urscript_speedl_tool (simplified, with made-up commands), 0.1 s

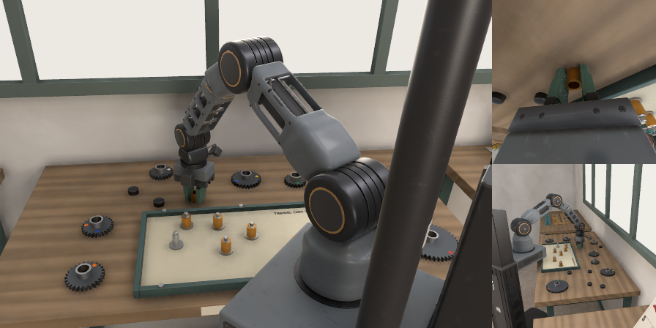R -125 691 998, 0 100 1, 93 0 -37, 23. Base. Camera 710, 1 51 86, 100 -2 0

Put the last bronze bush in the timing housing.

speedl(in_tool([-0.010, 0.001, -0.124, 0.00, 0.00, 0.00]), a=5)
rq_move(255)
set_base([0.000, 0.000, 0.00])
